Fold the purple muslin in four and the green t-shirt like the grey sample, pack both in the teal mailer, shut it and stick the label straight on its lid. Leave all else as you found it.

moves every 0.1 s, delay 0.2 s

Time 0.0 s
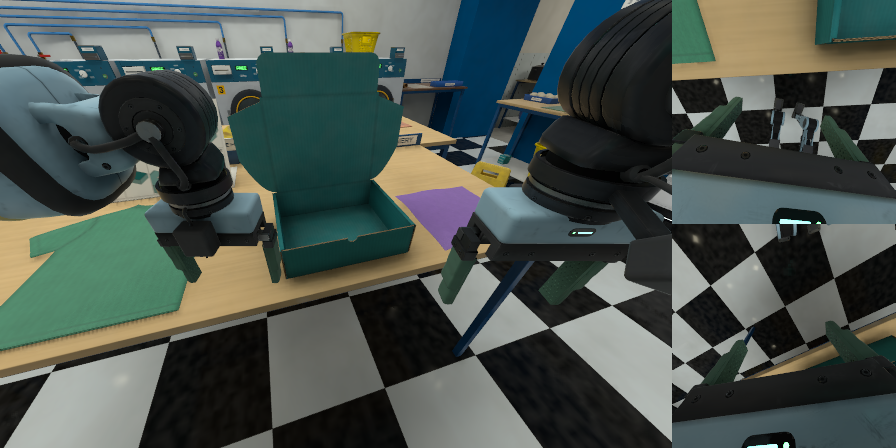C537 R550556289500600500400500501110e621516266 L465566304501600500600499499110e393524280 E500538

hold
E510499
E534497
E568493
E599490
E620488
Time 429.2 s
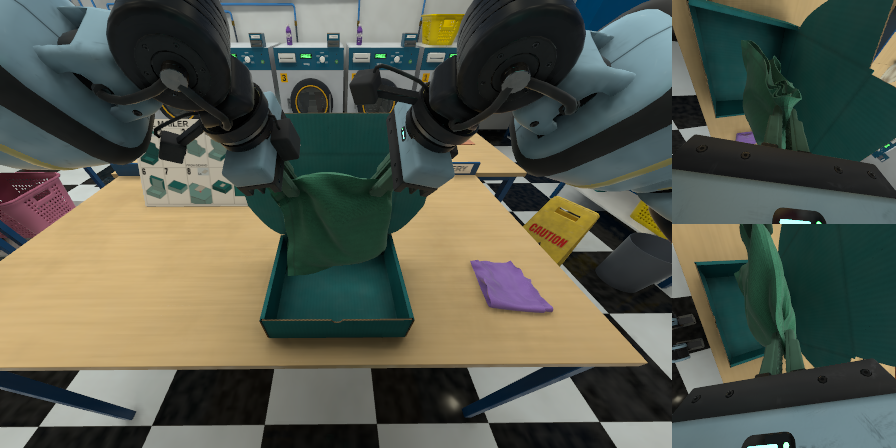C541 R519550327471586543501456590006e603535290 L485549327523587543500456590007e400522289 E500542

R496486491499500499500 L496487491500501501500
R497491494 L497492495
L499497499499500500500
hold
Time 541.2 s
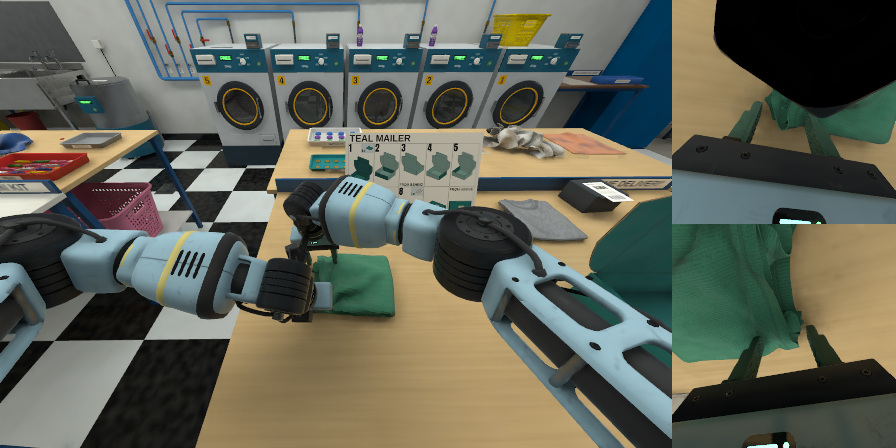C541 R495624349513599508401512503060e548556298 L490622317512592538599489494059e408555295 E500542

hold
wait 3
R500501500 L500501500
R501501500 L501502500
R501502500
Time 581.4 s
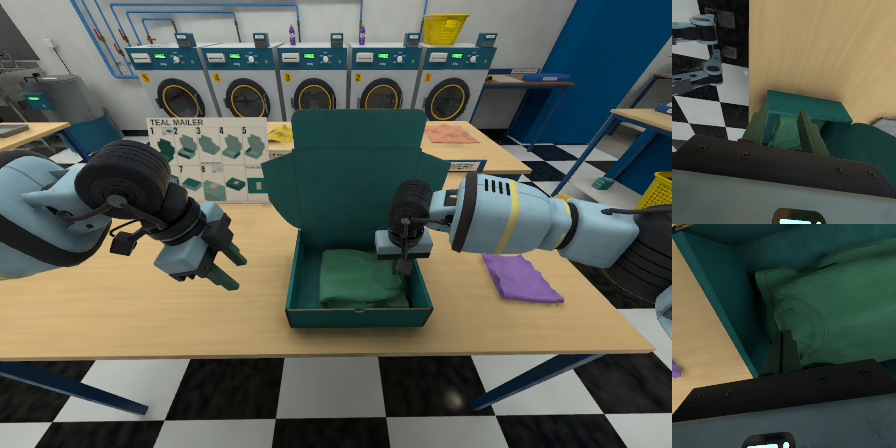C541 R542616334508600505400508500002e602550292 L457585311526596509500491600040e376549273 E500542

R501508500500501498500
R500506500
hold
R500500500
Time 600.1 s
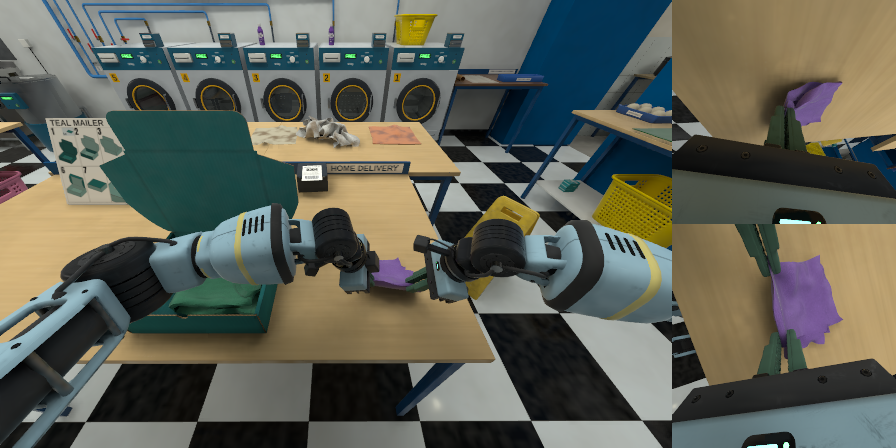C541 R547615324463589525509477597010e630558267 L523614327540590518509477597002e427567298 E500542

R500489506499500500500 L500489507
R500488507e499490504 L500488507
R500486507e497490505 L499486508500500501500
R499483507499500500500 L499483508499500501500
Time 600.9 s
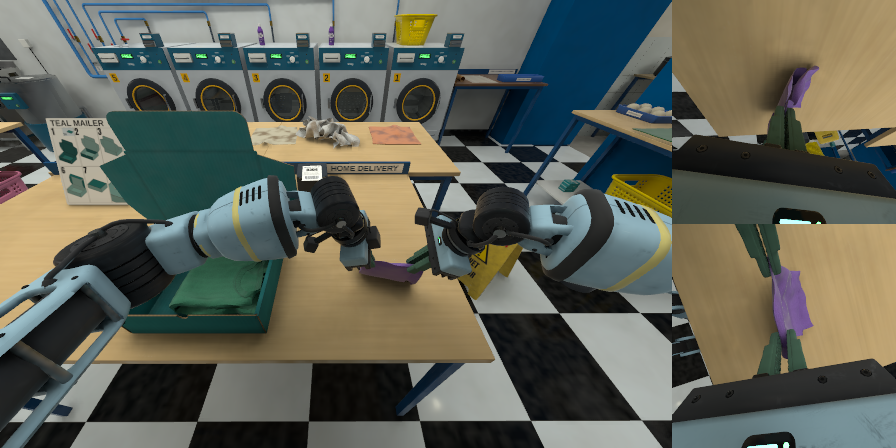C541 R546604329463590523509479597010e628553271 L522603333539590517509478597002e429562299 E500542

R491472505500498499500 L492472503500498501500
R489471504 L489472502
R487472502501498500500 L487472501500498500500
R485473501 L485473501501498500500
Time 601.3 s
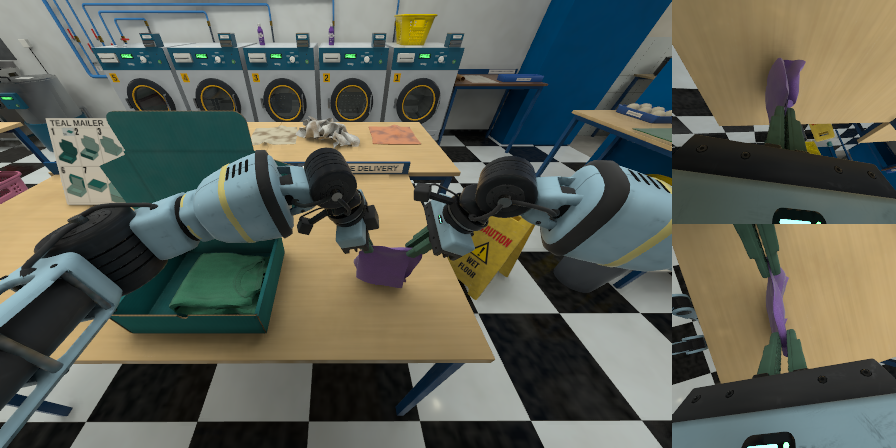C541 R543592332463590522507479598010e626549274 L520591334538591517507479598002e428556300 E500542

R483475499501498500500 L483475499502498500500
R481476498502498500500e489486510 L480477497502498500500
R479479497502498500500 L479479496502498500500
R478481496502498500500 L478481495
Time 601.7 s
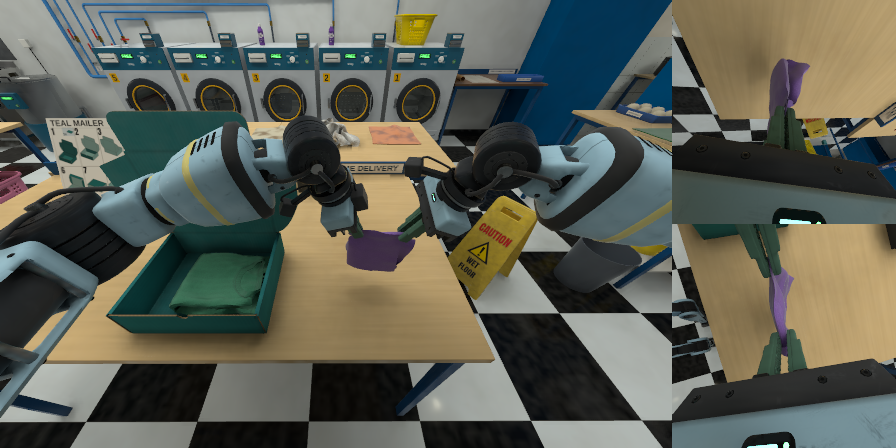C541 R536579332462590523504477597010e620543279 L512578334538590520503477597002e420549299 E500542

R479484495502499500500 L479483495501499500500
R480485495502499500500 L480485495502499500500
R481487495 L481487494
R483489496501499500500 L483489495501499500500
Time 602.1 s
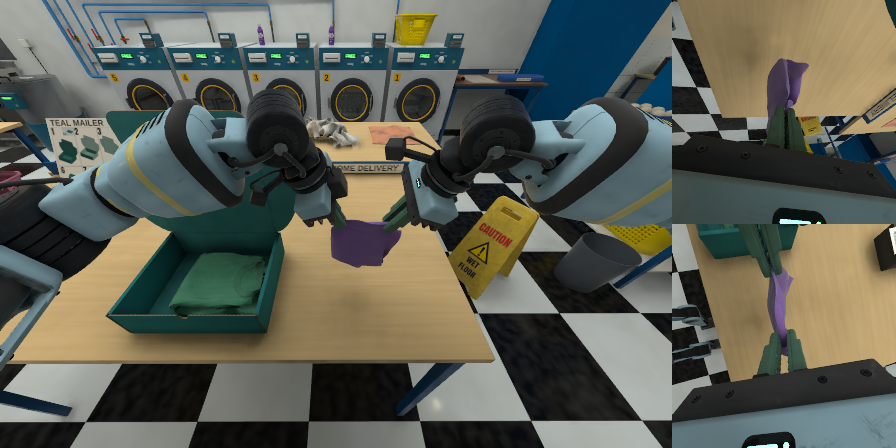C541 R527573330462589525502474597010e616539283 L504571332538590523502475597002e414546298 E500542

R484491496 L484491495
R485492496501499500500 L485492496501499500500
R490494497 L489494497
R495497498
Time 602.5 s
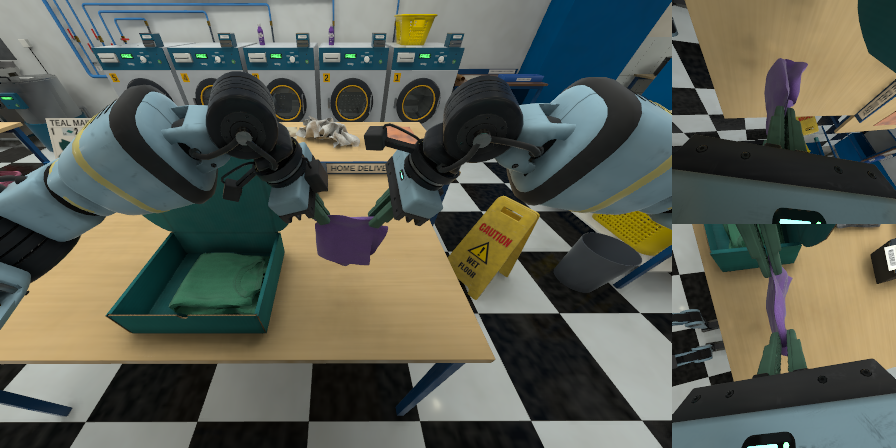C541 R520568329461589525501473596010e611536286 L496567329538589525501473596002e407544295 E500542

hold
L501500500
hold
hold
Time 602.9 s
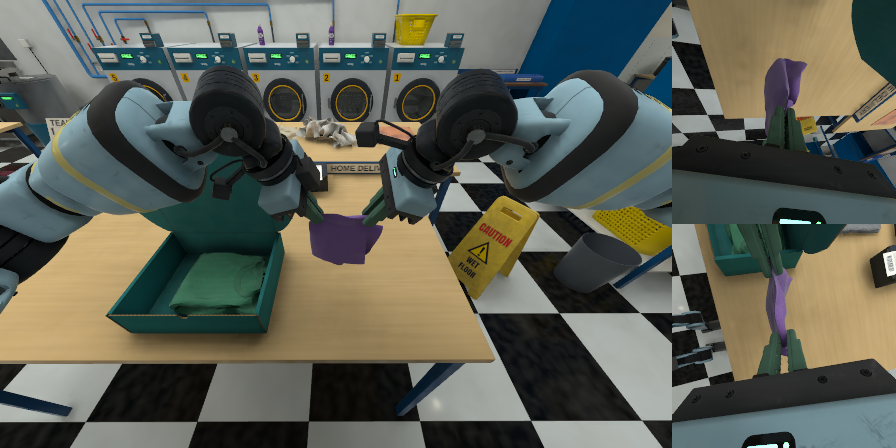C541 R518567328461589526501472596010e609535287 L494566329537589526500472596002e405544294 E500542

hold
hold
hold
hold
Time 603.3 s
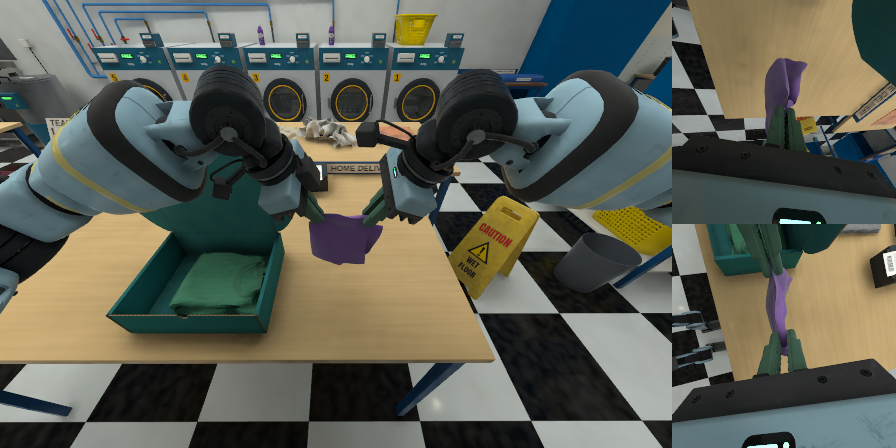C541 R518567328461589526501472596010e609535287 L494566329537589526500472596002e405544294 E500542

hold
hold
hold
hold
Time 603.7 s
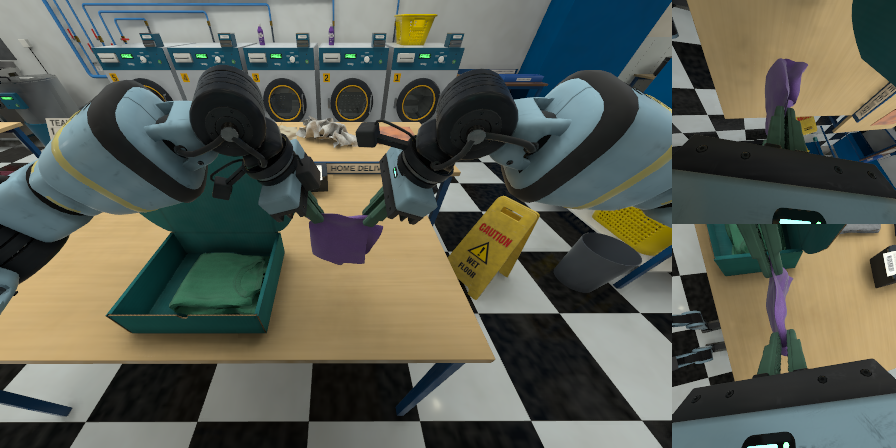C541 R518567328461589526501472596010e609535287 L494566329537589526500472596002e405544294 E500542

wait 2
B500502500
B500506500
B500511500
B501515500
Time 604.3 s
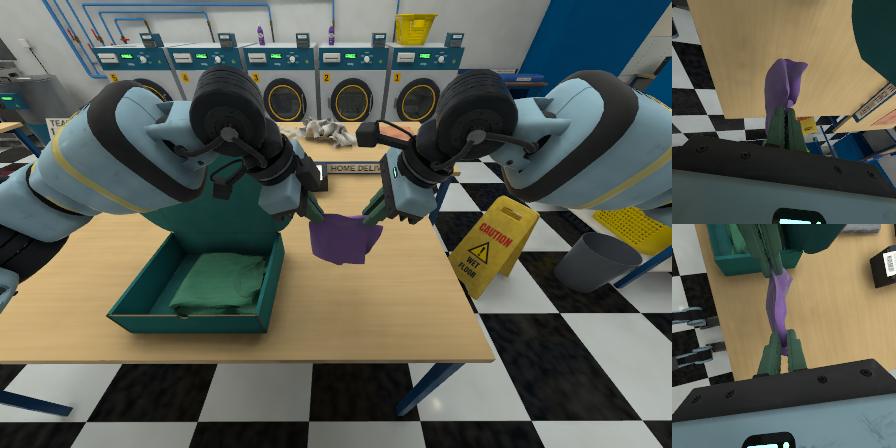C541 R518567328461589526501472596010e609535287 L494566329537589526500472596002e405544294 E500542

B501519501
B501522501
R500500500 B501525500
B501528500
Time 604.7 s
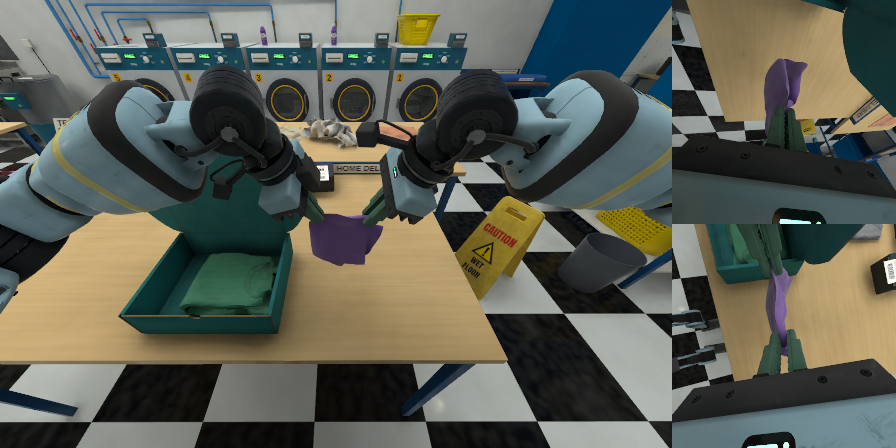C541 R518567328461589526501472596010e610535287 L494566329537589526500472596002e406544294 E500542

B501531501
B501533501
B501535500
B501536500
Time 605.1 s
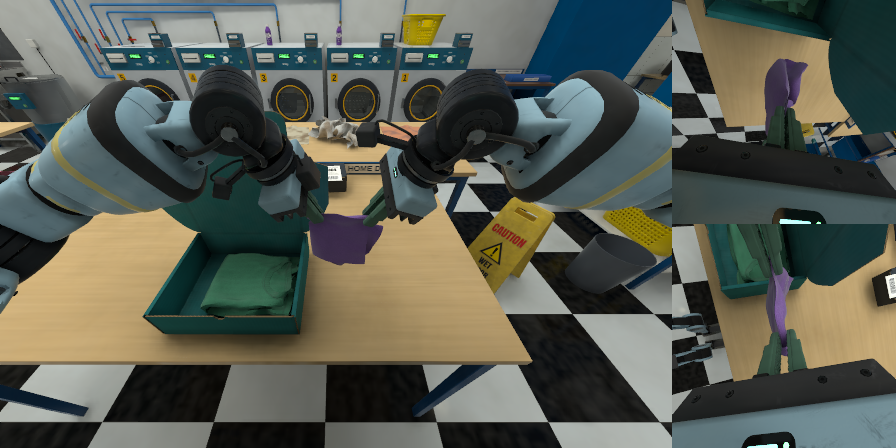C541 R518567328461589526501472596010e610535287 L494566329537589526500472596002e406544294 E500542

B501538501
B501538501
B501538501
B501538501
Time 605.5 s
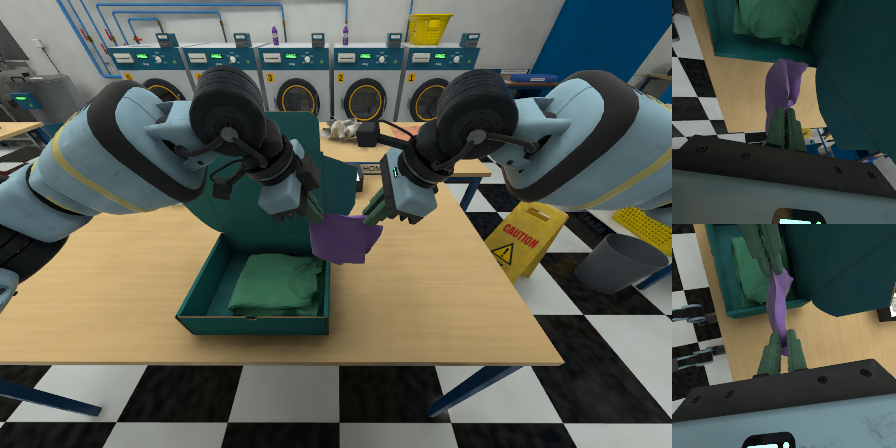C541 R518567328461589526501472596010e611535287 L494566329537589526500472596002e407544294 E500542

B501537501
B501536500
B501534500
B501531501
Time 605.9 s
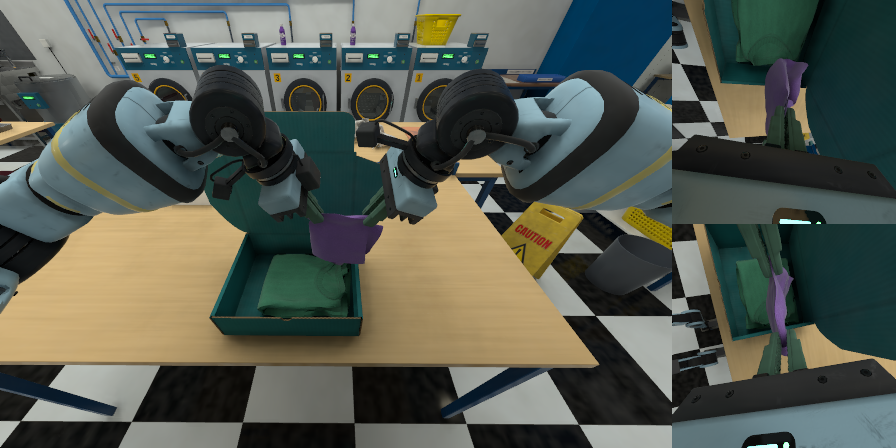C541 R518567328461589526501472596010e611535287 L494566329537589526500472596002e407544294 E500542

B501529501
B501527500
B501524500
B501520501
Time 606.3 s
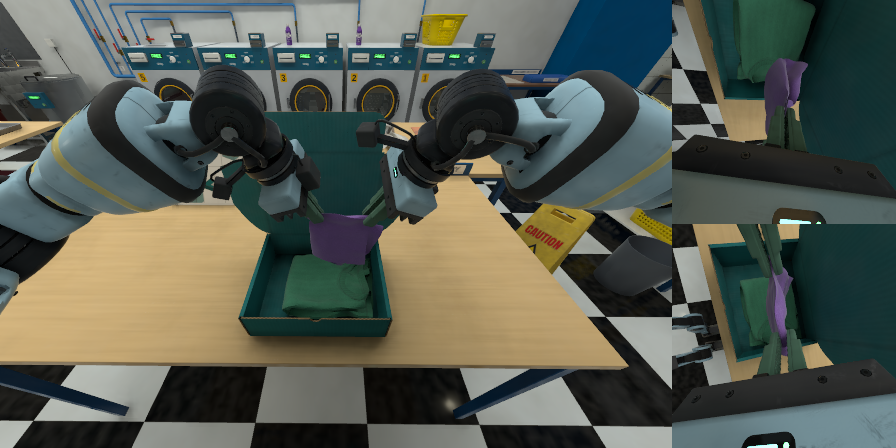C541 R518567328461589526501472596010e609535287 L494566329538589526500472596002e405544294 E500542

B500516501
B500512500
B500508500
B500504500
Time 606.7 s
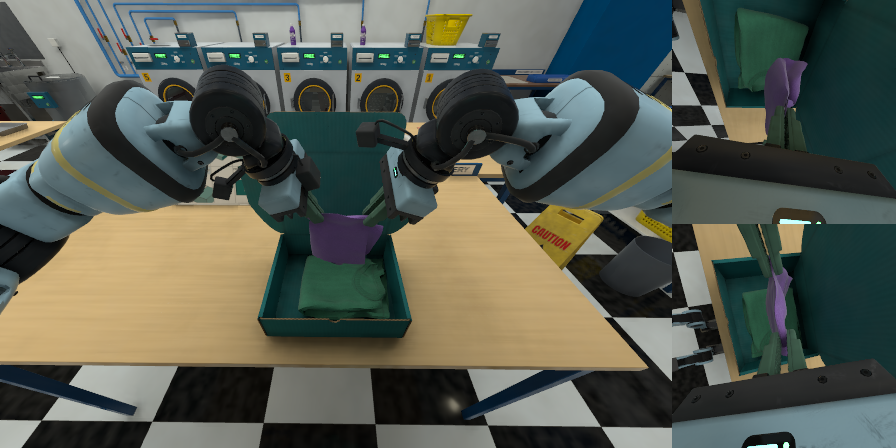C541 R518567328461589526501473596010e610535287 L494566329538589526500472596002e406544294 E500542

hold
hold
R500501504502500500500 L500501504502500500500
R499502509503500500500 L499502509503500500500
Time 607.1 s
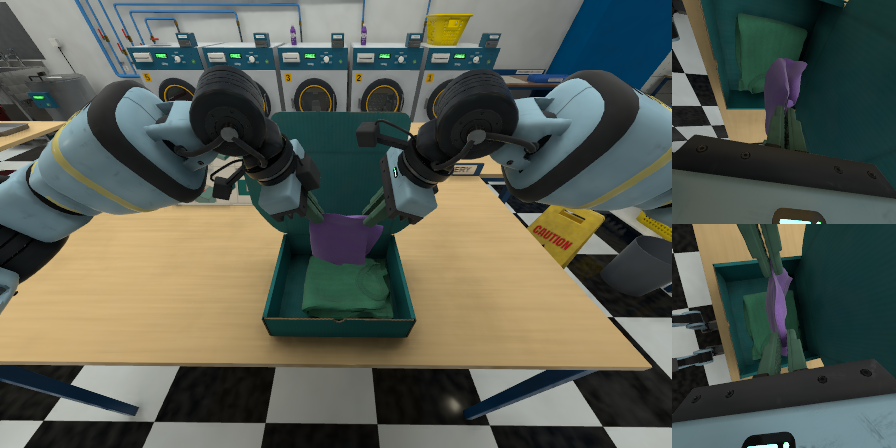C541 R518567328461589526501472596010e609535287 L494566329538589526500472596002e405544294 E500542

R499503511504500500500 L499503512504500500500
R499503512504500500500 L500504512504500500500
R499504512504500500500 L500504512505500500500
R499505512505500500500 L499504512505500500500
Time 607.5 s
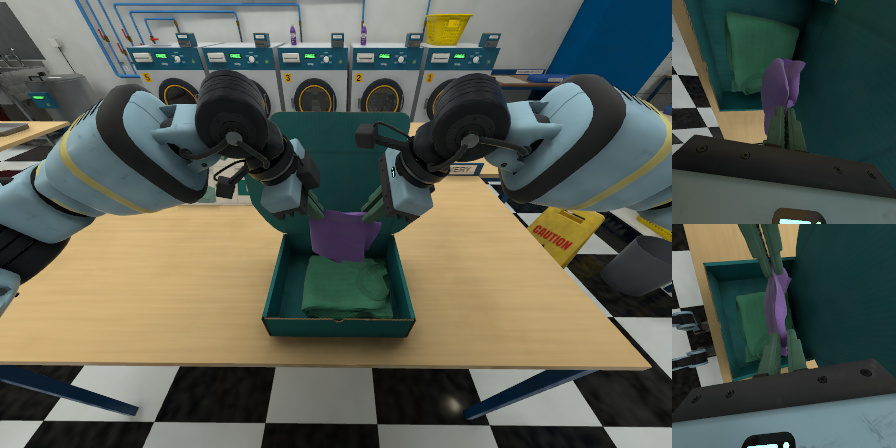C541 R518568331461587530500468595010e609536288 L494567333538588530500468595002e405544294 E500542

R499506512506501500500 L499505512505500500500
R499506512506501501500 L500507513506500500500
R499507513506500501500 L500508513507500500500
R500509513507500500500 L499508513507501500500
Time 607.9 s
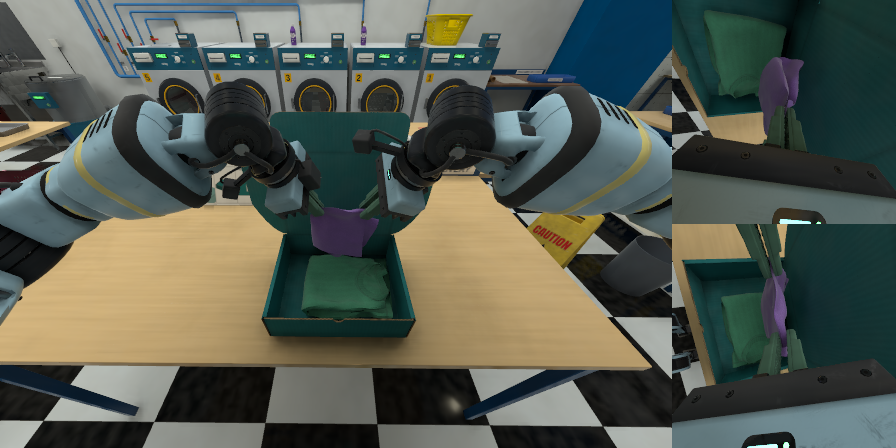C541 R517570337462585536501461592010e608537288 L494569338538585536500461592002e405546294 E500542

R500511512507500500500 L499510512506501500500
R500513511506500500500 L500513512506500500500
R500515511505500500500 L500516511505500500500
R500517510505500500500 L500518510505500500500
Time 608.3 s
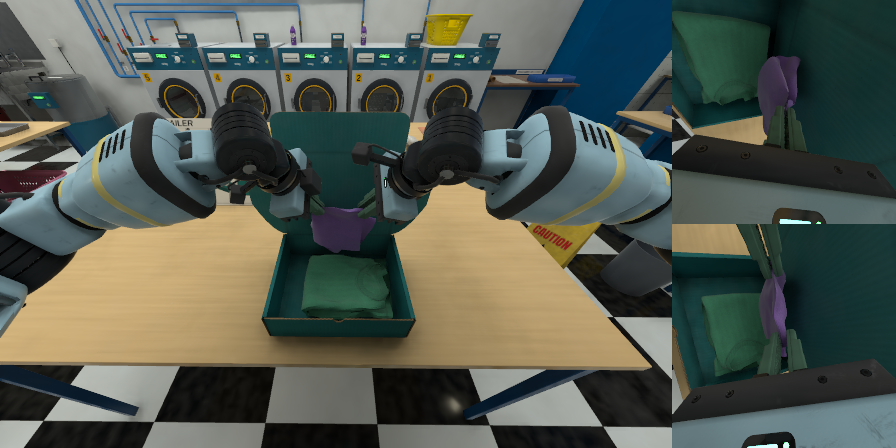C541 R517574342461581544501452588010e608540288 L494573344538582544501453588002e404549294 E500542

R500519507504500500500 L500519507505500500500
R500518503503501500500 L500518502
R500516496 L500515496
R500515490500500500500 L500515490
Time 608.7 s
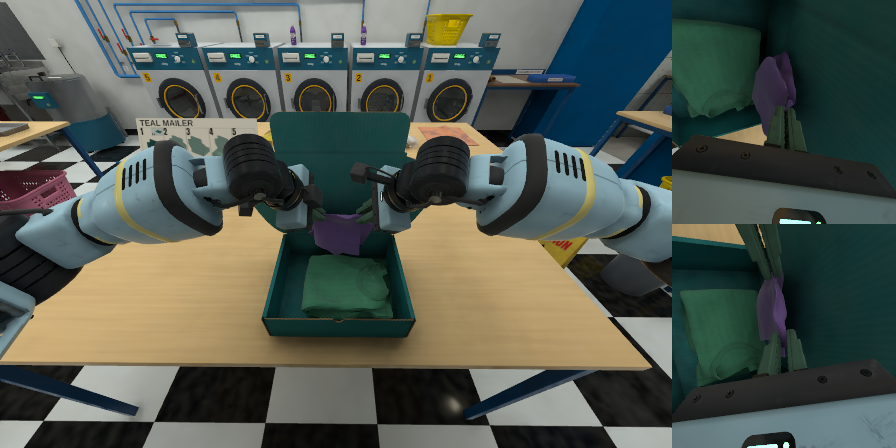C541 R517582346462578549501447585010e608545288 L494581347538579549502447585002e403553293 E500542

R500514486498500500500e505503497 L500514485499500500500
R501514484497500500500 L500514484498500500500
R500514482497500500500 L500514482497500500500
R500515480496500500500 L500514481496500500500
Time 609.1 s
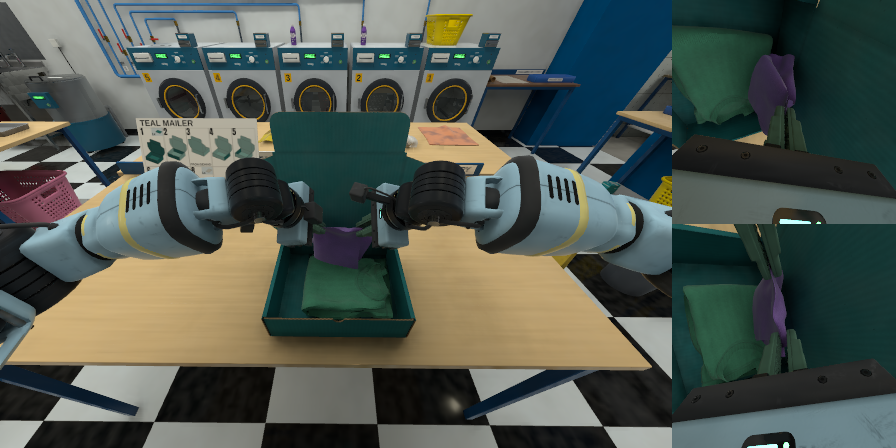C541 R517588341462578549501448585010e609548287 L494587342538579549501447585002e402557292 E500542

R500515480495500500500 L499514480495500500500
R500516480495500500500 L500516479495500500500
R500518479495500500500 L500518479495500500500
R500519480495500500500 L500519480494500500500
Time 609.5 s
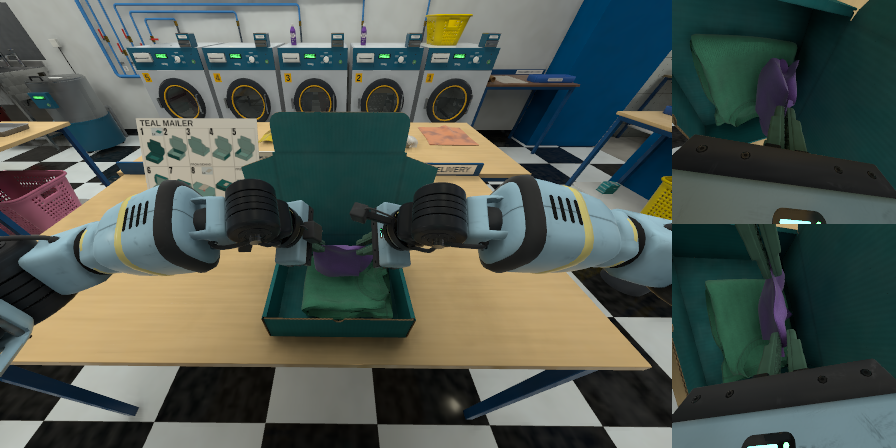C541 R517596332462581543501454589010e611552286 L494594333538582543501453588002e400561290 E500542

R500517482495500500500 L500518482495500500500
R500516483495499500500 L500517483495500500500e498505497
R500515485494499500500 L500514486495500500500
R500514487494500500500 L500512488494500500500
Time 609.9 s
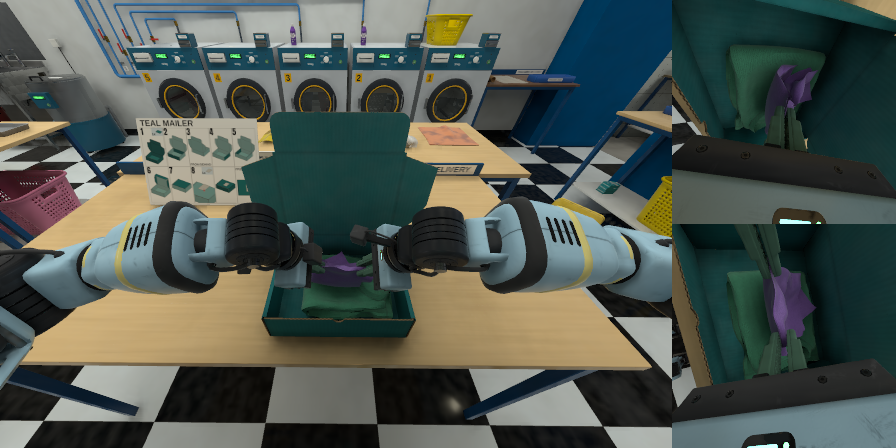C541 R517602325462584538501459591010e612555285 L494602326538585537501459591002e399564289 E500542

R500511489494500500500 L500512488494500500500
R500510490494500500500 L500511490494500500500
R500509492495500500500e500500500 L500509491495500500500
R500508493496500500500 L500508492495500500500
